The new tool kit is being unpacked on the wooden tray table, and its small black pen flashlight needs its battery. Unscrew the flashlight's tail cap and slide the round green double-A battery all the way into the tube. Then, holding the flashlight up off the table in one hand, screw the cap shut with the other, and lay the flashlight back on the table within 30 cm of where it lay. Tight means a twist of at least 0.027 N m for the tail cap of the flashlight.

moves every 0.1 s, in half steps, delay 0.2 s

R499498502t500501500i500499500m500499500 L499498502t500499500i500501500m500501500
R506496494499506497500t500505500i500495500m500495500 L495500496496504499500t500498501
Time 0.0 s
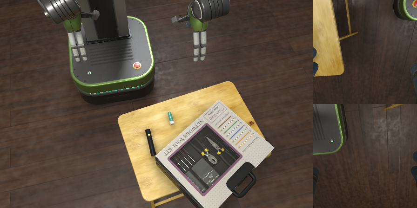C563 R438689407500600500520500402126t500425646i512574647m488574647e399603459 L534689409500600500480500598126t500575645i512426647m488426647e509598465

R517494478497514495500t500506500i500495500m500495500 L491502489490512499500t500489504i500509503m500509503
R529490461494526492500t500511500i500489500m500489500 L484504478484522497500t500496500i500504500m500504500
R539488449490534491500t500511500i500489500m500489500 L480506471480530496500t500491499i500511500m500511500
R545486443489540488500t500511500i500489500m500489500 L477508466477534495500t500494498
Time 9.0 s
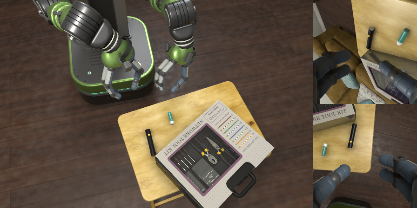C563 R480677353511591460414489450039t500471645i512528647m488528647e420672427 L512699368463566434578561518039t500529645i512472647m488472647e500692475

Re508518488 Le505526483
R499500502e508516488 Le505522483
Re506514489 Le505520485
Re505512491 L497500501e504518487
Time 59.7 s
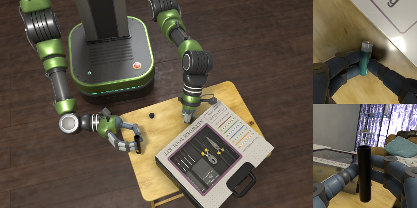C563 R487715326581481444441475423011t500485645i512514645m488513645e407683418 L531733360500600500485500401007t500511645i512488647m488487647e508697457

hold
L497472501
L496446499497500503500
L488432492491498514500
Rt500528485m500478490 L477440486485496527500
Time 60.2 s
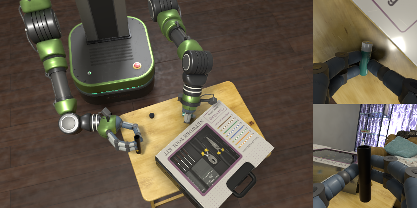C563 R487715326581481444441475423011t500485645i512514645m488513645e407683418 L531731360500600500485500401007t500511645i512488647m488487647e508697457

L470452482482496536500
L467462479481498540500
L465466478480498542500
L465470478480496542500
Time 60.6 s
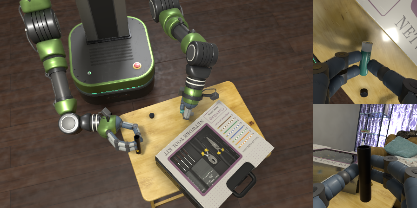C563 R487715326581481444441475423011t500485645i512514645m488513646e407683418 L527721357485598492487490401007t500511645i512488647m488487647e511696456

L465472478480494542500
L465472478482492543500
L465472478482492543500
L465472478482492543500
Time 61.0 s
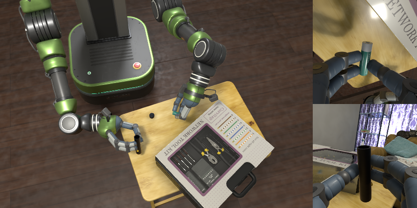C563 R487715326581481444441475423011t500485645i512514645m488513646e407683418 L520716353461590480494476403007t500511645i512488647m488487647e512696457

L464472480482492543500
L464472480485492541500
L464474480485490541500
L465474478487490542500
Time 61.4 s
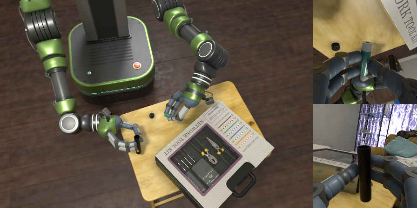C563 R487715326581481444441475423011t500485645i512514645m488513646e407683418 L514711348441575469506466406007t500511644i512488647m488487647e512697459

L465474478486490544500
L465474478486488544500t500482491i500519491m500517492
L464476480488488544500
L462474480489488543500
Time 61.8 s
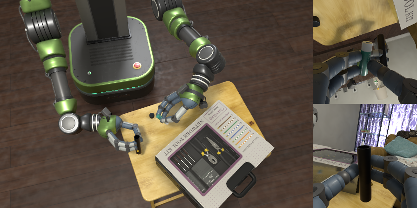C563 R487715326581481444441475423011t500485645i512514645m488513646e407683418 L507706344426555460521462410007t500511644i512488647m488487647e511698461

L462476480489488543500
L462474480489488543500
L464474480491486543500
L462474480493486544500
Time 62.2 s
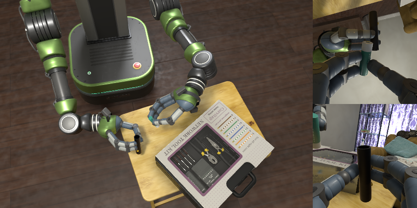C563 R487715326581481444441475423011t500485645i512514645m488513646e407683418 L501701340418531451537464414007t500512645i512488647m488487646e509700463

L462476480493486544500
L460478479493486544500
L465488477493486542500
L467498477494488538500
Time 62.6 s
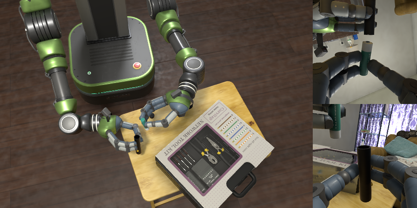C563 R487715326581481444441475423011t500485645i512514645m488513646e407683418 L495697336418507444552472420007t500512645i512488647m488487646e505701464

L479512481496492526500
L489516488
L497510495
hold
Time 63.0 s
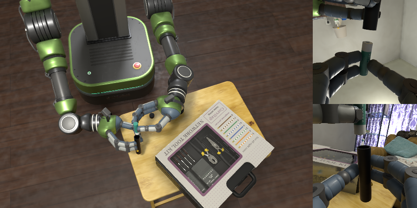C563 R487715326581481444441475423011t500485645i512514645m488513646e407683418 L490697332422489439562481424007t500512645i512488647m488487646e503701463

hold
L499498502
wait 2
L499502502
L500506500
L500506500
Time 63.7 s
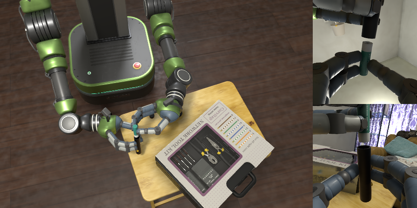C563 R487715326581481444441475423011t500485645i512514645m488513646e407683418 L490698331422488439563481424007t500512645i512488647m488487646e503701463

hold
hold
hold
hold
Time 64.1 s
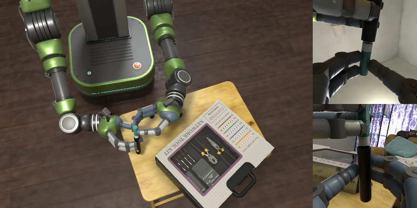C563 R487715326581481444441475423011t500485645i512514645m488513646e407683418 L490699331422488439562481424007t500512645i512488647m488487646e503701463

hold
L499500502
L499504502
L500508500
L501510498
L501510498
L501510498
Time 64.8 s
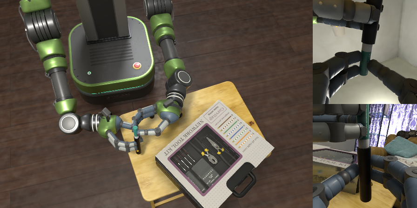C563 R487715326581481444441475423011t500485645i512514645m488513646e407683418 L490700331422488439562481424007t500512645i512488647m488487646e503700462

L500512500
hold
hold
Lt500482492
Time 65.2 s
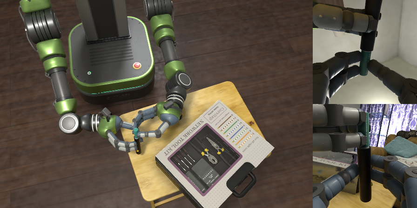C563 R487715326581481444441475423011t500485645i512514645m488513646e407683418 L490702330422488439563481424007t500512645i512488647m488487646e503700462

hold
hold
Lt500491496i500510496m500509496
Lt500499500i500500501m500500501
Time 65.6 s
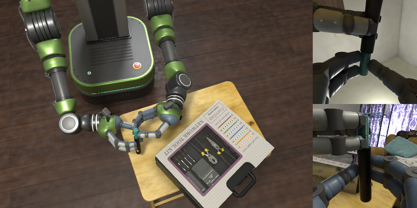C563 R487715326581481444441475423011t500485645i512514645m488513646e407683418 L490703330422488439562481424007t500512645i512488647m488487646e503700462

Lt500501500i500498500m500498500
Lt500502500i500497500m500497500
Lt500503499i500497499m500497499
Lt500505500i500495500m500495500
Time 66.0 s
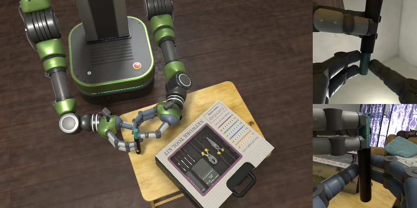C563 R487715326581481444441475423011t500485645i512514645m488513646e407683418 L490703330422488439562481424012t500514645i512486647m488485647e503700462

Lt500505500i500496500m500497500
hold
hold
hold
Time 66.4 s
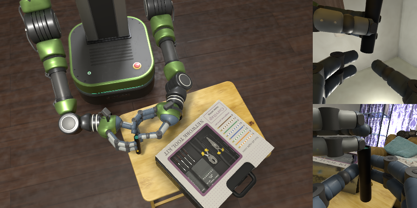C563 R487715326581481444441475423011t500485645i512514645m488513646e407683418 L490703330422488439562481424021t500520645i512481647m488481647e503700462

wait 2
L517492518501500498500
L531486535502502492500t500501501m500499500
L534492540503508482500
L521500534505512470500t500501500i500499499
L511510526508516463500
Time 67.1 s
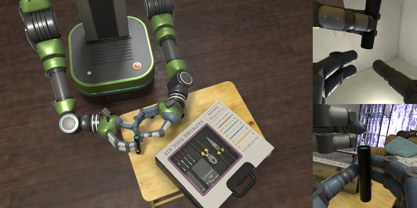C563 R487715326581481444441475423011t500485645i512514645m488513646e407683418 L493702334421491439561480424022t500520646i512481647m488481647e504701465

L506514521506518460500t500501500m500499500
L504514520507518458500t500501500i500499500
L504514520507518458500
L504512520509518459500
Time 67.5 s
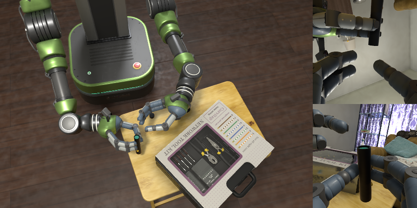C563 R487715326581481444441475423011t500485645i512514645m488513646e407683418 L495704338416510447549471418024t500521646i512480646m488480647e507701464

L504512520509518459500t500501500i500498501m500499500
L502514520507518458500
L502516520507518458500i500499500
L502514520506518460500
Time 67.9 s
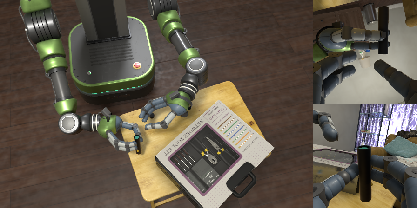C563 R487715326581481444441475423011t500485645i512514645m488513646e407683418 L496707342416534457532465412026t500522646i512479647m488479647e508700463

L502514520506518460500i500499500m500499500
L502514520507518458500i500499500
L502516520509518459500
L502514520509516459500
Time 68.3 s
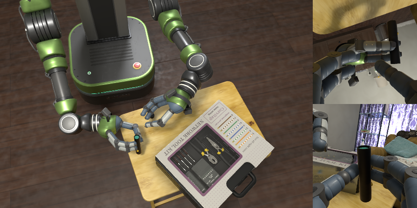C563 R487715326581481444441475423011t500485645i512514645m488513646e407683418 L497711345423555467513463408027t500522646i512479647m488479647e509699460

L500514519509516459500
L500514519507518458500
L500514521507518458500
L500516521507518458500
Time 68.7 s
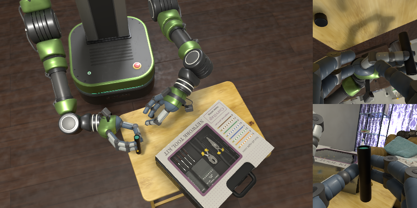C563 R487715326581481444441475423011t500485645i512514645m488513646e407683418 L498714348437574477495467406027t500522646i512478647m488478647e508698458

L500516521507518458500
L500516519508518461500
L498514518508518461500
L500516519507518458500
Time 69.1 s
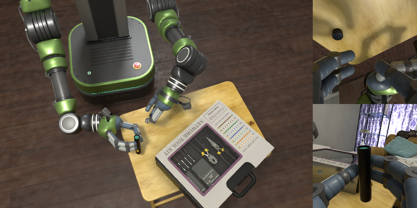C563 R487715326581481444441475423011t500485645i512514645m488513646e407683418 L498718352456589487477474406027t500522646i512478647m488478647e506697456

L498516520507518458500
L500516521507516458500
L498516520506516460500
L498516518507514464500
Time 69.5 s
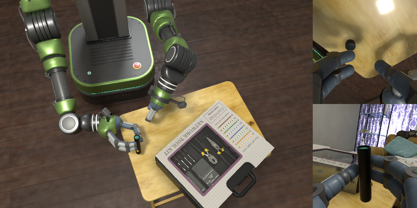C563 R487715326581481444441475423011t500485645i512514645m488513646e407683418 L499721355478597495462486409027t500522646i512478647m488478647e502697455

L500512515505512472500
L499506510503508482500
hold
hold
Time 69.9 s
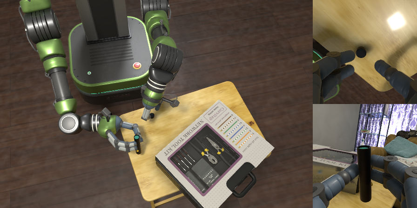C563 R487715326581481444441475423011t500485645i512514645m488513646e407683418 L499724358497600499453498412027t500522646i512478647m488478647e499697455

hold
L499512502500508500500
L497526501501514498500t500499500m500501500
L499540502501514498500t500496499i500503499m500503499
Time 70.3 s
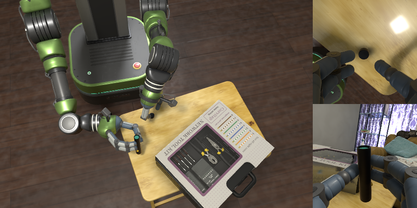C563 R487715326581481444441475423011t500485645i512514645m488513646e407683418 L499724359500600500452500412027t500522646i512478647m488478647e499697455

L499542502501510498500t500498500i500502500m500502500
L499534502500506500500t500497499i500503499m500503499
L499522502t500501500i500501500m500501500
L499510502
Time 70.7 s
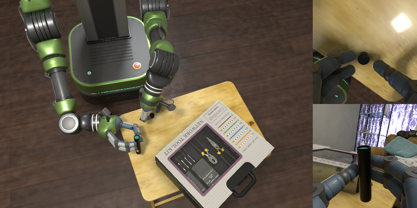C563 R487715326581481444441475423011t500485645i512514645m488513646e407683418 L499731359501600500445501416023t500520645i512480646m488480646e499698456

hold
hold
Lt500497500i500503500m500503500
Lt500496500i500504500m500504500
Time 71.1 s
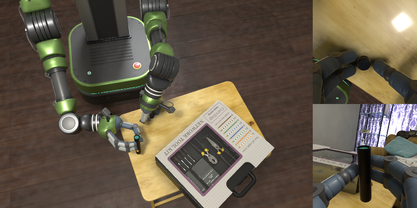C563 R487715326581481444441475423011t500485645i512514645m488513646e407683418 L499733359500600500445500417022t500520645i512481646m488481646e499698457

Lm500504500
Lt500496500i500504500m500504500
Lt500496500i500504500m500504500
Li500504500m500504500
Lt500501500i500504500m500505500
Lt500498499i500501499m500502499
L500500500t500492497i500505498m500505498
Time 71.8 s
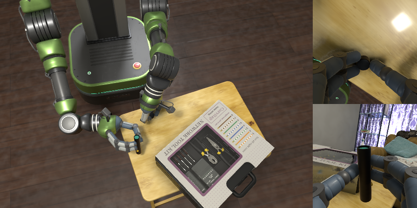C563 R487715326581481444441475423011t500485645i512514645m488513646e407683418 L499733359500600500445500417012t500515645i512487647m488487647e499698457

Lt500485494i500508496m500508496
Lt500485494i500509496m500510496
Li500510496
Lt500488495m500511496
